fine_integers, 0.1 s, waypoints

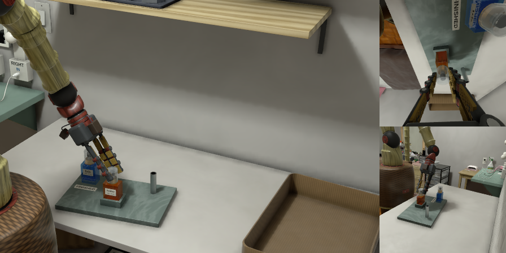R 440 -53 129, 16 -51 -84, 95 30 0, 32. Camera -577 -1074 990, 73 52 -44, 59 -80 3
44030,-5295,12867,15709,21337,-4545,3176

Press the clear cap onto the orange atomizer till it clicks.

43954,-5273,12815,15720,21406,-4588,2245
